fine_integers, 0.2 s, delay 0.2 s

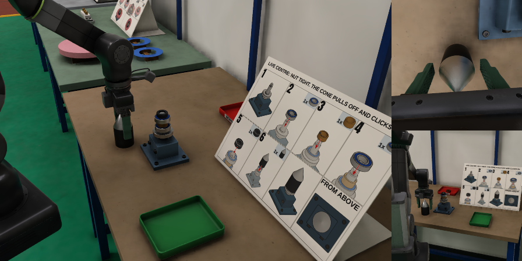R 407 -103 53, 0 0 -100, -38 -92 0, 76. Base. Camera -135 -875 595, 63 58 -51, 68 -74 0
40690,-10278,5261,-30804,6129,-18,7577,0,0,0

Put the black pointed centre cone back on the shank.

40695,-10301,3973,-30818,6173,8,7577,17,7,-6
